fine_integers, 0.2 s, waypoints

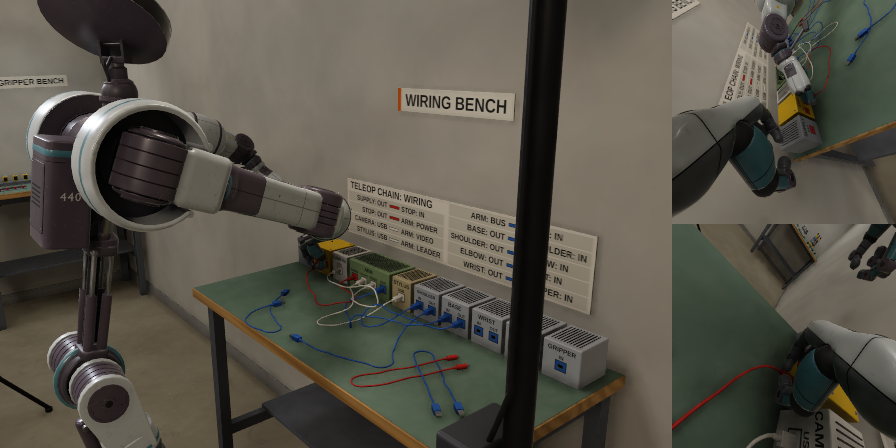R 761 350 33, 29 -1 -96, 7 100 1, 0, tips 24 44 134, 27 71 135, 9 56 79. L 761 583 204, 37 10 -92, -28 96 -1, 15, tips 24 -34 133, 26 -83 135, 9 -54 93. Base. Camera -370 -1276 739, 58 77 -27, 80 -60 -2
76138,35017,3270,994,28440,48,0,2445,4390,13360,2703,7088,13541,874,5607,7887,76062,58331,20437,-3836,27187,679,1460,2439,-3365,13334,2551,-8309,13548,869,-5420,9273,0,0,0

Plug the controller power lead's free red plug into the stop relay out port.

76068,34977,3263,891,28302,-7,0,2551,5186,12962,2902,6286,13043,874,5606,7786,76089,58227,20523,-3830,27192,691,1419,2489,-3291,13344,2544,-8363,13502,870,-5411,9285,37,-11,2
